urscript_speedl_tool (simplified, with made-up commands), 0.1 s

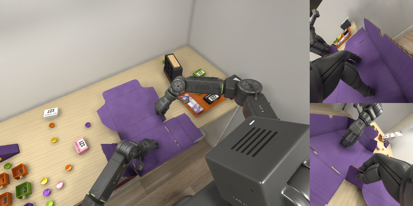R 26 786 536, -3 100 6, -85 1 -53, 0, tips 13 33 104, 18 42 105, 3 42 105, -7 41 103, -23 40 92. L -40 852 350, 1 100 3, -75 3 -66, 81, tips 12 10 102, 18 -89 104, 6 -91 105, -11 -90 103, -23 -87 86. Base. Camera 865, -1 79 62, 100 2 0

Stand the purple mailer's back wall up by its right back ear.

right: speedl(in_tool([0.084, 0.008, 0.026, 0.00, -0.49, 0.00]), a=5)
right: rq_move(255)
right: set_thumb([0.000, 0.000, 0.000])
right: set_index([0.000, 0.000, 0.000])
right: set_middle([-0.001, 0.009, 0.012])
right: set_ring([0.001, 0.038, 0.006])
right: set_little([0.000, 0.000, 0.000])
left: speedl(in_tool([0.000, 0.000, 0.000, 0.00, 0.00, 0.00]), a=5)
left: rq_move(26)
left: set_thumb([0.000, 0.000, 0.000])
left: set_index([0.000, 0.000, 0.000])
left: set_middle([-0.008, 0.014, 0.004])
left: set_ring([0.000, 0.000, 0.000])
left: set_little([0.000, 0.000, 0.000])
set_base([0.000, 0.000, 0.00])
